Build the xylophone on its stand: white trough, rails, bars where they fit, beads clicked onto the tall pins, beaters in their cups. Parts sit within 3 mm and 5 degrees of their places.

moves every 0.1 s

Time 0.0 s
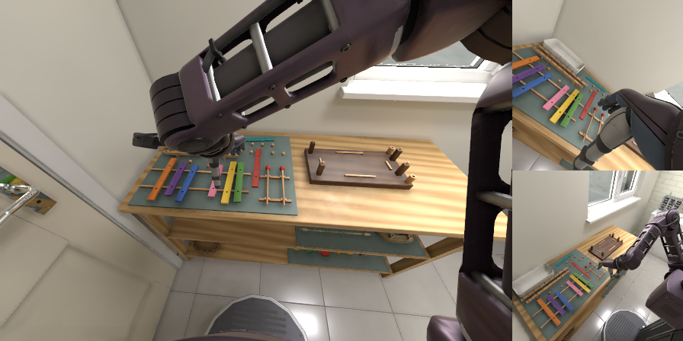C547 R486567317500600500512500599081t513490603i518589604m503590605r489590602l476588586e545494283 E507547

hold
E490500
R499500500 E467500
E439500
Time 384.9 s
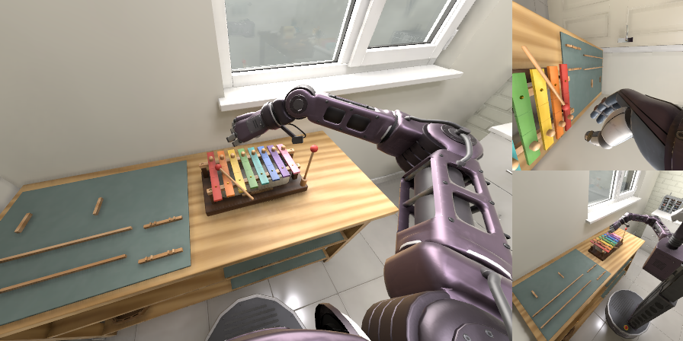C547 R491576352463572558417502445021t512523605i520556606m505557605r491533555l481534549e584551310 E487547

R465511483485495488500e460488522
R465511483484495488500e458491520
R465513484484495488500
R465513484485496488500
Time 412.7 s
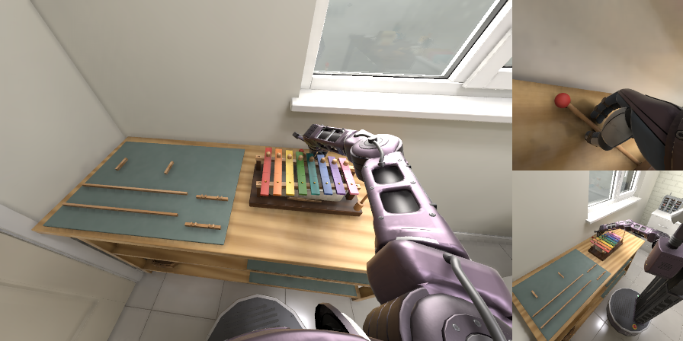C547 R569634395495600501574503568021t513523604i520556605m505556605r491534555l482533550e568562317 E487547

hold
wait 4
R500499498501499500500t500504500i500496500m500495500
R500499498501498500500
Rt500504500i500495500m500494500
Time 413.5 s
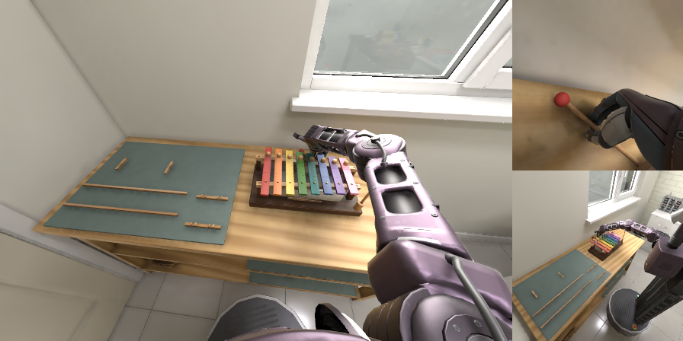C547 R569634395495600501572502569014t513526604i520553605m505552606r491534555l482533550e569562317 E487547

Rt500504500i500495500m500495500
Ri500495500
Rt500503500
R499499499t500501500i500499500m500498499
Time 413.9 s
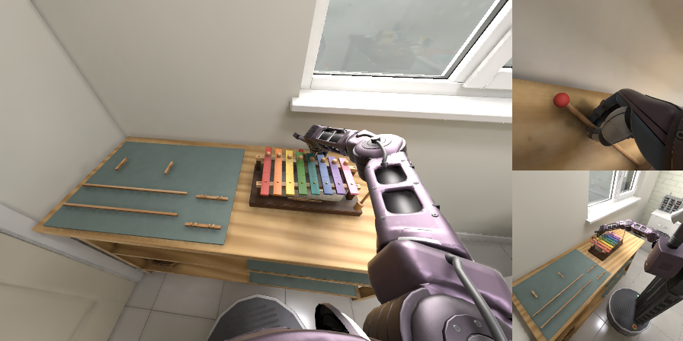C547 R569634395495600501572502569007t513529604i520548605m505548606r491534555l482533550e569562317 E487547

Rt500505498i499498499m500496498r500500499l500500499
Rt501507498i499497499m500495498r500500497l500500498
R499498499i499497499
R499493499500501500500l501500498
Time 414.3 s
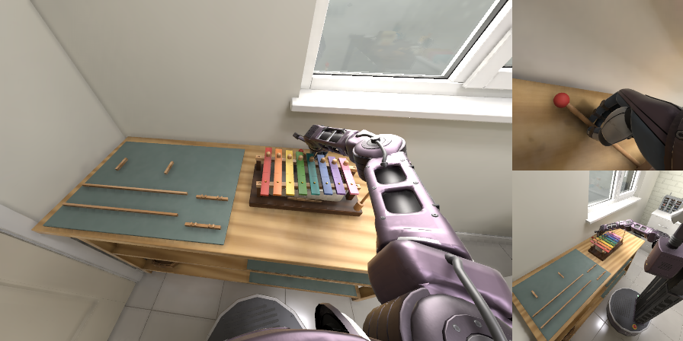C547 R569633395495600501572502569004t513530604i519547605m506547605r491534553l482533548e569562317 E487547

R498487499r500500498l501500498
R492478498501497500500r500500498
R485471497503492501500t500506498r500500498l500500498e514478497
R479464497505487502500e519472494
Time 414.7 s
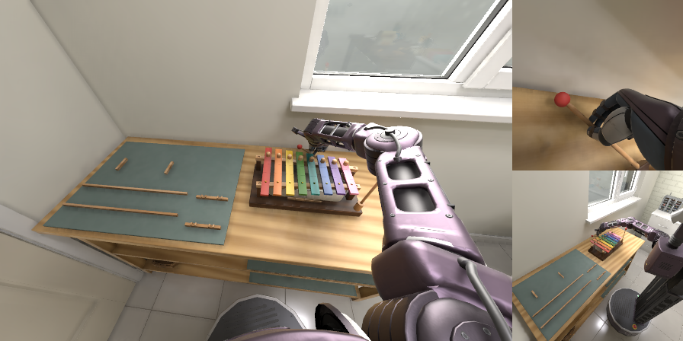C547 R565625395495600504568501573004t513530604i519547605m506547605r491534551l482533546e572557316 E487547

R476462497505485502500r500501498
R474461497505484503500
R477462496506484504500l500501499
R487467494506487507500
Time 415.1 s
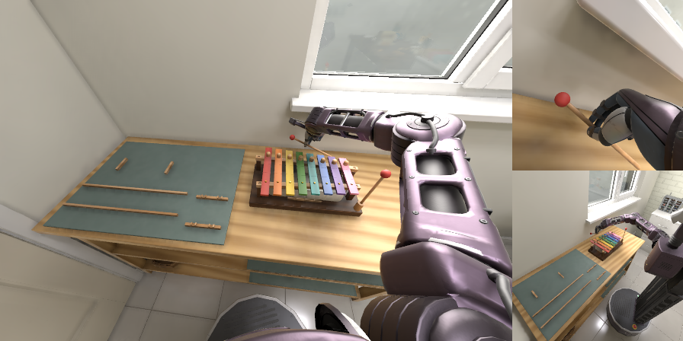C547 R556610394489599510551497586004t513530604i519547605m506547605r492534549l482534544e579548313 E487547

R498474492507490511500
R509482490507494514500r500501499
R516487489507496516500
R519489489506497516500
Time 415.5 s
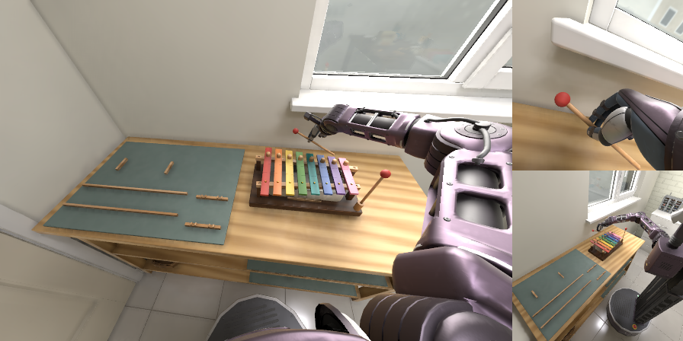C547 R559603391470594517544498590004t513530604i519547605m506547605r492535548l482534544e591547305 E487547

R518490489506497516500
R518490489506497516500
R519491489506497516500
R518490489506497516500
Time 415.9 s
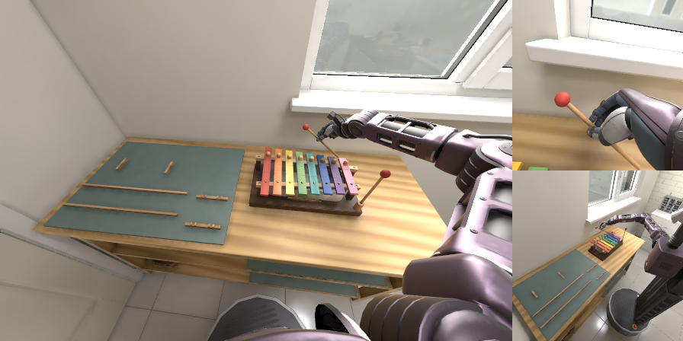C547 R566600387450583522541500591004t513530604i519547605m506547605r492535548l482534544e601549295 E487547

R518491489506497516500
R518491489506497516500
R518491489507497516500
R518491489507497516500
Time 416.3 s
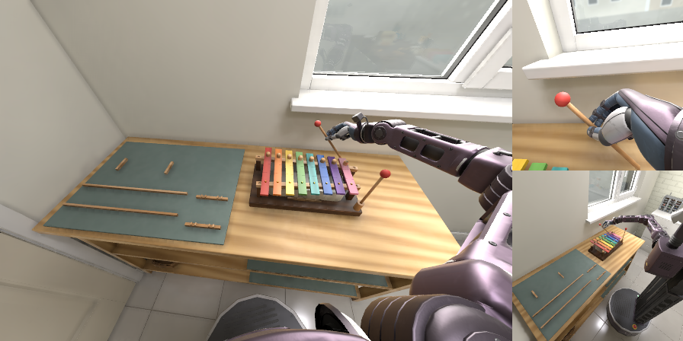C547 R573596384432568527537501593004t513530604i519547605m506547605r492535548l482534544e607552287 E487547

R518491489506497516500
R517491489506497516500
R517490490506497516500
R514491491506498514500
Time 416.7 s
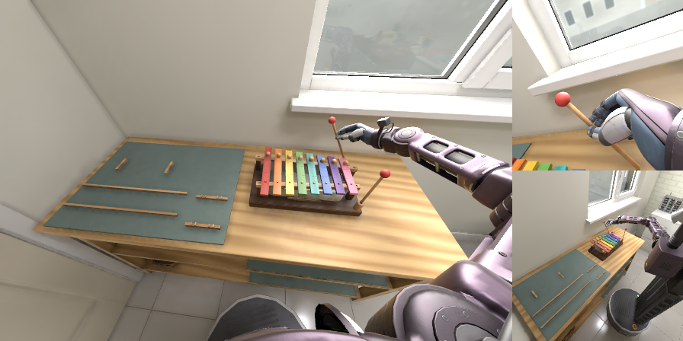C547 R580592380418550528534501594004t513530604i519547605m506547605r492535548l482534544e610557280 E487547

R510492493505498511500
R508494494504498509500
R508494495504498510500
R510495494504498510500
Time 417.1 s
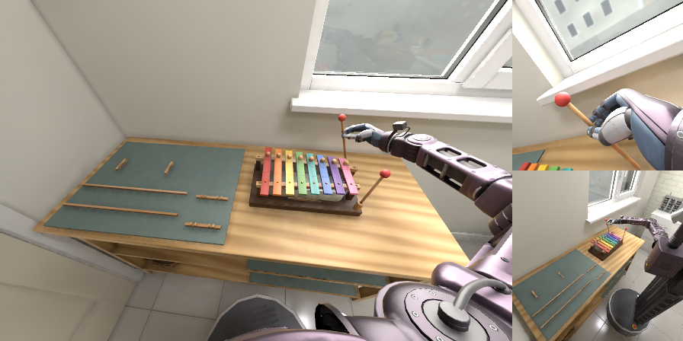C547 R583589378412537529531500595004t513530604i519547605m506547605r492535548l482534544e611560278 E487547

R512495493504498511500
R513494491505498512500
R514496489505499513500
R515499488505501514500
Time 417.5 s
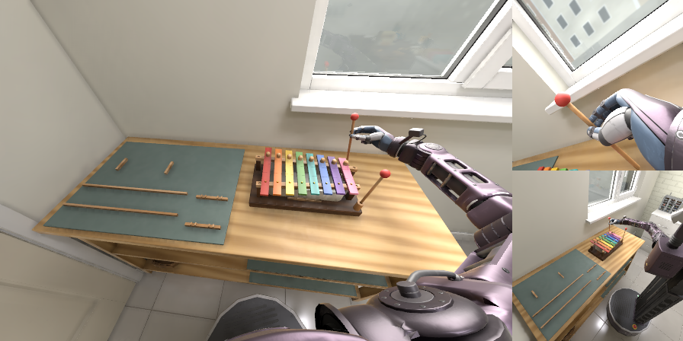C547 R589587374407521529529499596004t513530604i519547605m506547605r492535548l482534544e611569275 E487547

R516501487504502514500
R514503486504503513500
R513504486504503511500
R509506489503502508500
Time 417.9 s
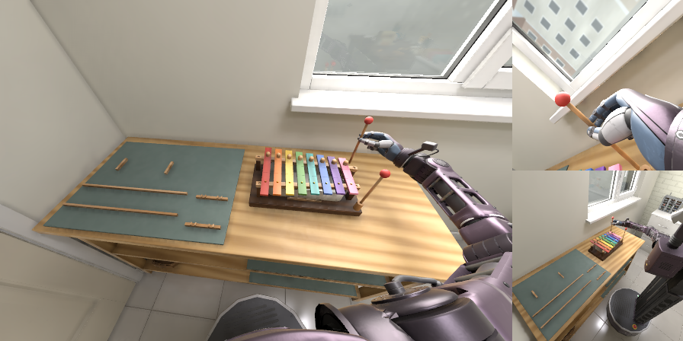C547 R595588370406504533533499594004t513530604i519547605m506547605r492535548l482534544e610579270 E487547

R505507494502501505500e493518498
R501506498
R499503499500500501500
hold
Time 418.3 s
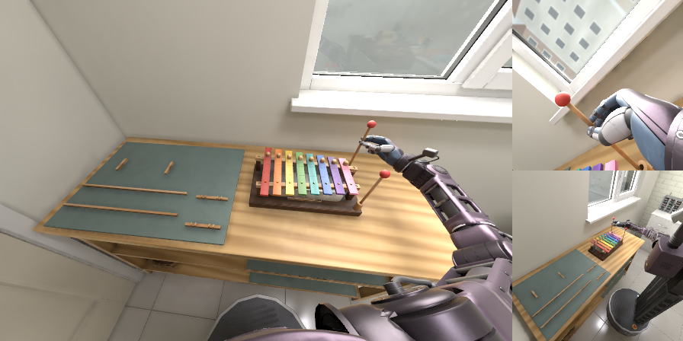C547 R596591369406500534534500594004t513530604i519547605m506547605r492535548l482534544e608583269 E487547

hold
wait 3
R499501502501500499500
R500502503502500499500
R500504503e493509506
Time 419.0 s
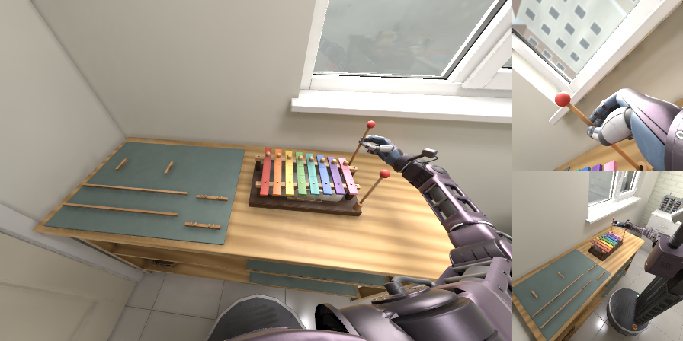C547 R596591369406501534534498594004t513530604i519547605m506547605r492535548l482534544e608584270 E487547

R499504501e494509504
hold
hold
hold
hold
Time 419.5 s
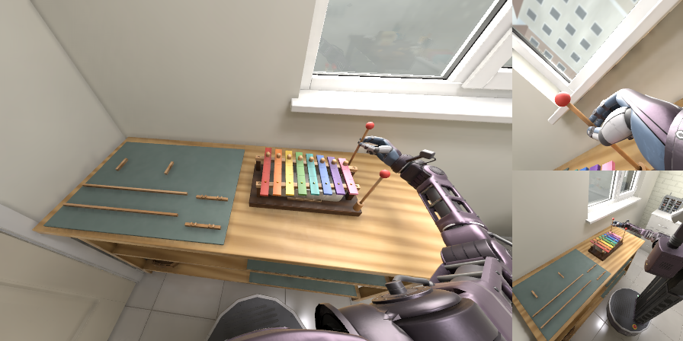C547 R596592370406500534534498594004t513530604i519547605m506547605r492535548l482534544e606586271 E487547

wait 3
R500500499
R500501498t499505498
hold
hold
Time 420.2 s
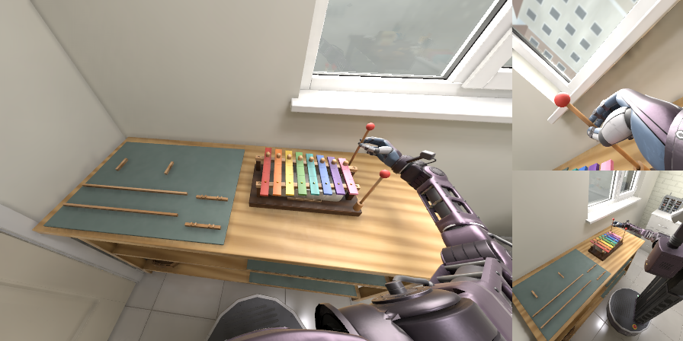C547 R596593369406500534534498594004t512530604i519547605m506547605r492535548l482534544e606587271 E487547

R499500500e496506502
R499502500e495508502
R499503500e495507502
R499502499e497505502
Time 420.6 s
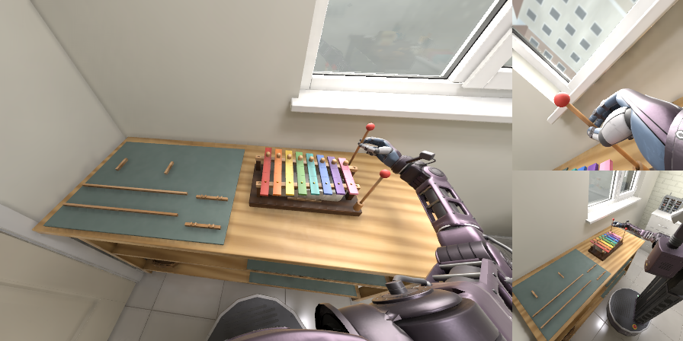C547 R596593370406500534534498594004t512530604i519547605m506547605r492535548l482534544e605589271 E487547

hold
hold
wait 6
R499499500
R498499498e498504500
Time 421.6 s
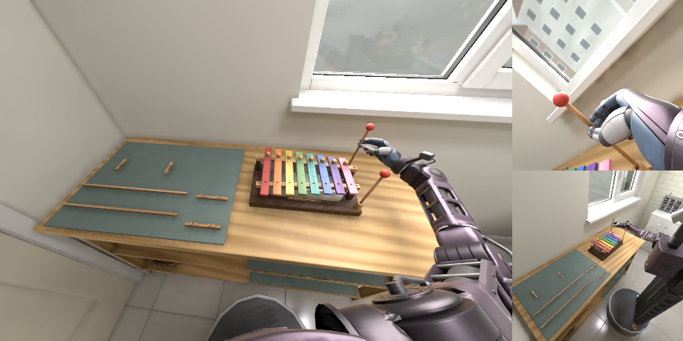C547 R596593370406500534534498594004t512530604i519547605m506547605r492535548l482534544e605589271 E487547

R498499497e497505498
Re498504499
hold
hold
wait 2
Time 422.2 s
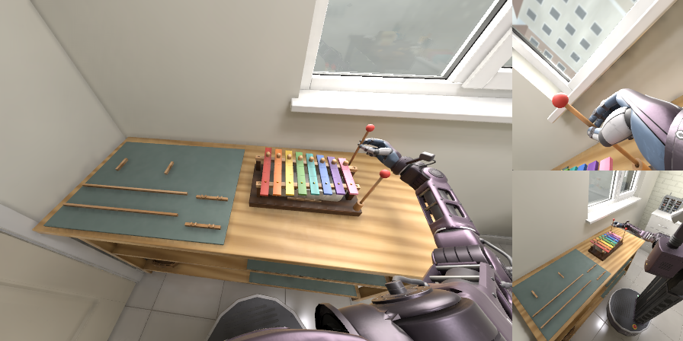C547 R596593369406500534534498594004t512530604i519547605m506547605r492535548l482534544e604591270 E487547

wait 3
R498500500
Rt501505499i500498499m499496498
hold
hold
R499498499
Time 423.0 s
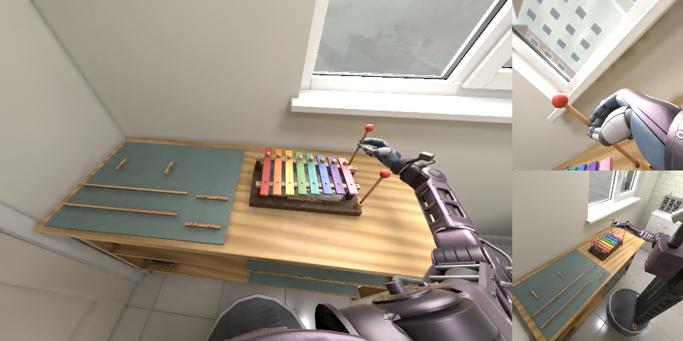C547 R596593369406500534534498594004t512530604i520547605m505546605r492535548l482534544e604591271 E487547

R499497499
Re498503501
hold
hold
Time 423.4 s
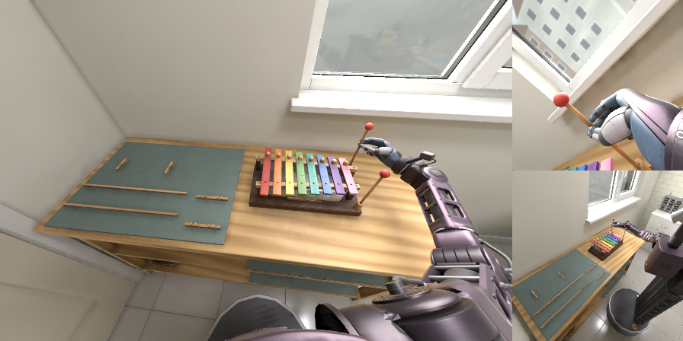C547 R596593369406501534534498594004t513530604i520547605m505546605r492535548l482534544e604591270 E487547

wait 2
R498499500
R498499502
R498499502e495504505
R498500502
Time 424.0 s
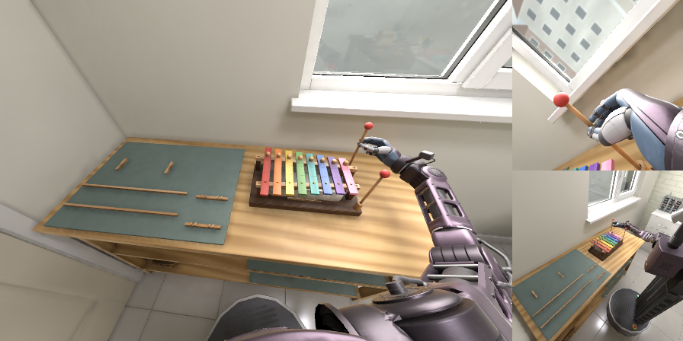C547 R596593369406500534534498594004t513530604i520547605m505546605r492535548l482534544e603592271 E487547

hold
hold
R499501499
hold
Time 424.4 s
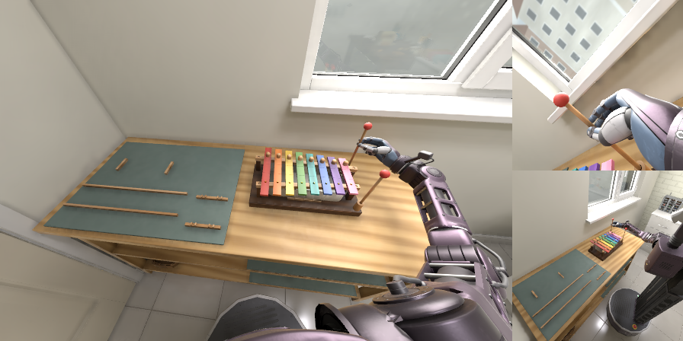C547 R595593370406500534534498594004t513530604i520547605m505546605r492535548l482534544e602593272 E487547

R499502499
R499502500
hold
hold
hold
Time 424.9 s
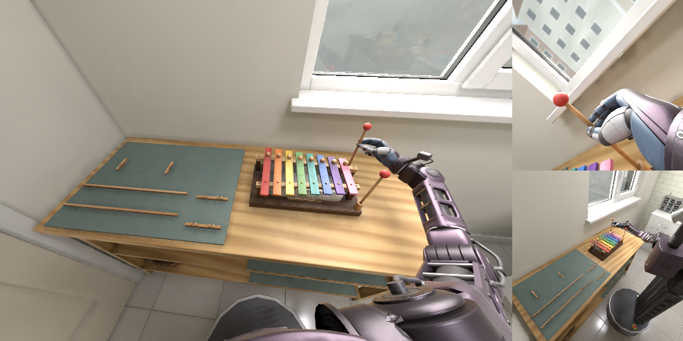C547 R595594370406500534534498594004t513530604i520547605m505546605r492535548l482534544e602593272 E487547

R499500499t499506498m500497499
hold
Rt500504499m500499499
Ri500499500
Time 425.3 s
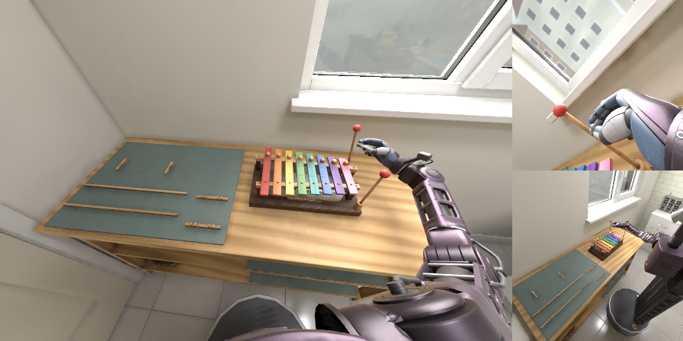C547 R595594370406500534534498594000t513535602i519545604m505544604r492535548l482534544e602593272 E487547

Rt500497502i501502501m500504501r500498507l501498506
Rt500498501i500502501m500501501
Rt501502499i500499500m500499500r500500503l500500502
Rt500498501i500501501m500501501r500500502l500500501
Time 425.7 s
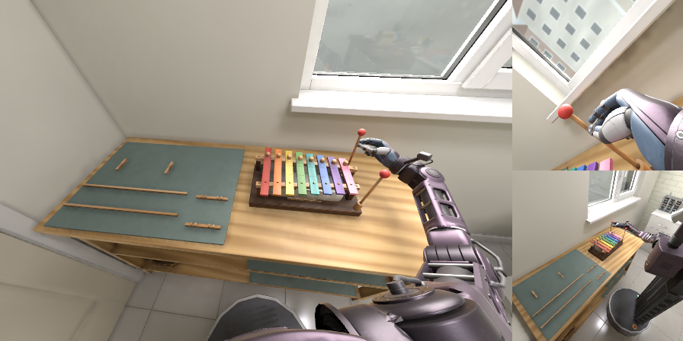C547 R595594370406500534534498594000t513534603i520546605m505545604r492534554l482533549e602593272 E487547

Rt500490501i500508500m500509500l500500501
Rm500510501
Ri500507500
hold
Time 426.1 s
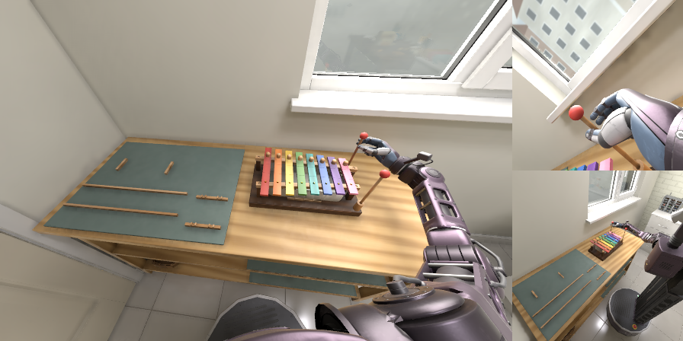C547 R595594370406500534534498594016t513525604i520554605m505554605r492534555l482533550e602593272 E487547

hold
hold
hold
hold
R498500500
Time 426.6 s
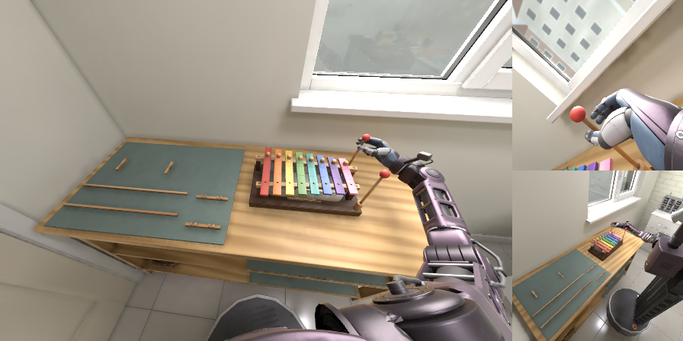C547 R595594370406500534534498594018t513524604i520555605m505555605r492534555l482533550e602593272 E487547

R496500500
R495500499
R495499499
hold
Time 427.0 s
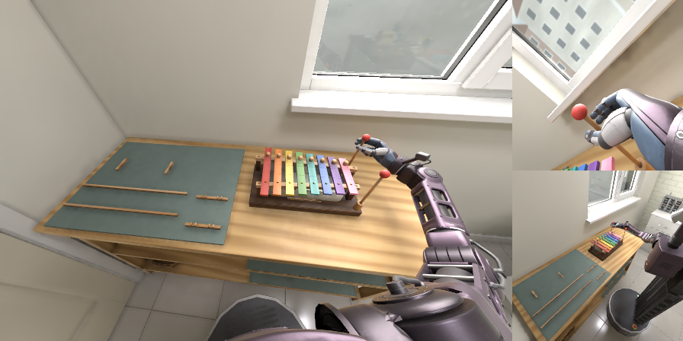C547 R594594370406500534534498594018t513524604i520555605m505555605r492534555l482533550e602594271 E487547

hold
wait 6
R501503498
R504506496
R505507496
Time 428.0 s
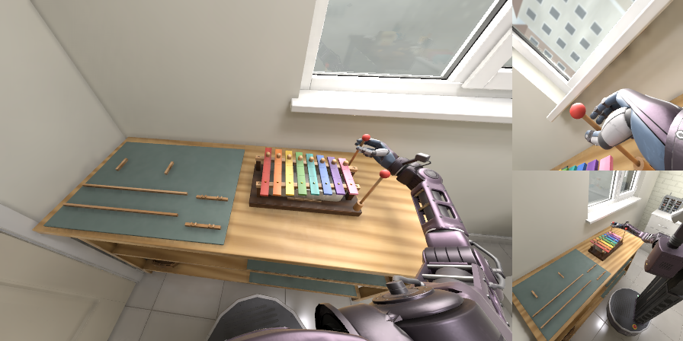C547 R595595369406500534534498594018t513524604i520555605m505555605r492534555l482533550e601594271 E487547

R505506496
hold
hold
hold
Rt500504500i500495500m500495500
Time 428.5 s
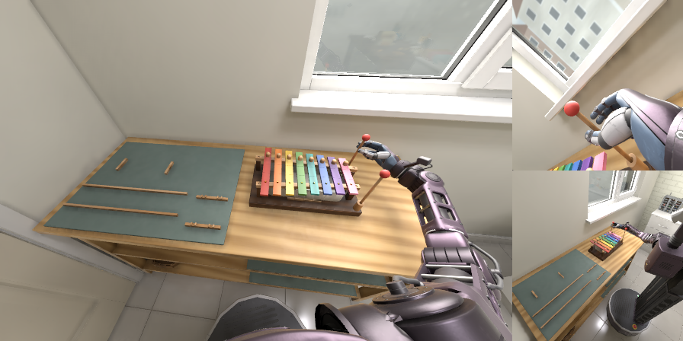C547 R596597368406500534534498594018t513524604i520555605m505555605r492534555l482533550e601594271 E487547

hold
Rt500504500i500495500m500495500
Rt500504500i500496500m500496500
Rt500504500
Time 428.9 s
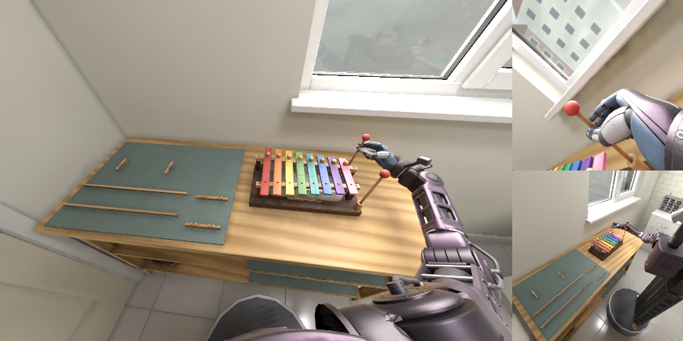C547 R596597368406500534534498594008t513528604i520549605m505549605r492534555l482533550e601594271 E487547

Rt500502499i500498499m500498499
Rt500506498i499496499m500496498r500500498l500501498
Rt500506498l501500498
Rr500500497l501500498
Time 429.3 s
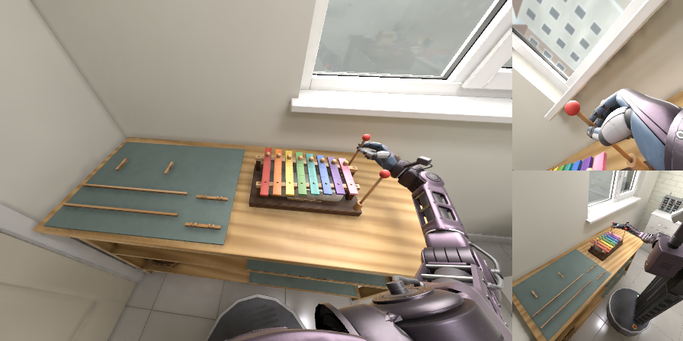C547 R596597368406500534534498594005t513530604i519547605m505547605r492534554l482533548e601594271 E487547

Rt501506498l500500498
Rt501507498r500500498l500500498
Rr500500498l500500498
hold
Ri500497499r500500498l500501498
hold
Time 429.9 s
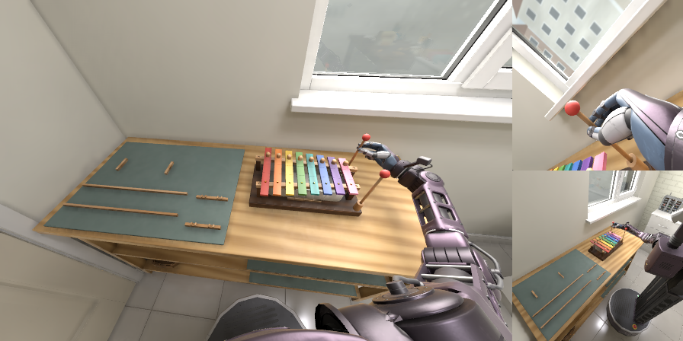C547 R596597368406500534534498594004t513530604i520547605m505547605r492533550l482533545e601594271 E487547

R498500500
R498500501r500501499l500501499
R497500501
R498500501
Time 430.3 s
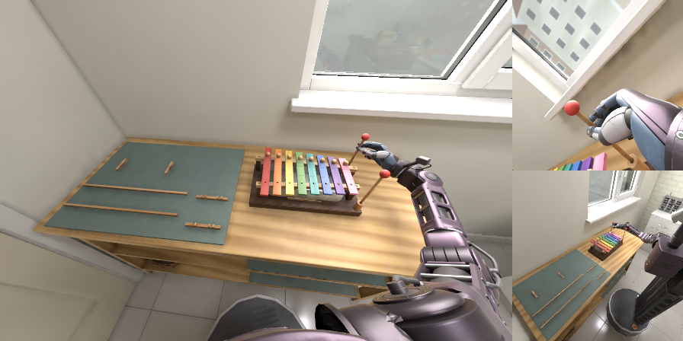C547 R596597369406500534534498594004t513530604i520547605m505547605r492534549l482535544e601594272 E487547

R498499501
Rt500506498r500501499
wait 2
Rt500503499i500498499m500498499
Rt501500500i500500501m500499500r500499501
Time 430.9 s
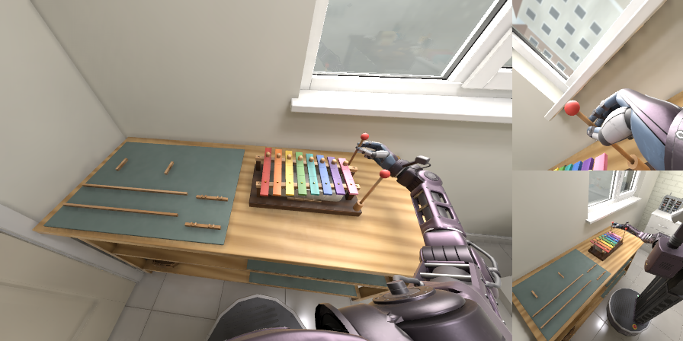C547 R596597369406500534534498594005t513530604i520547605m505547605r492535548l482535544e601594272 E487547

Rt500498500i500502500m500502500
Rt500496500i500504500m500505500
Rt500489500i500512499m500512500r500500501l500500501
R499500499t500482500i500520499m500519500r500500503l500498502
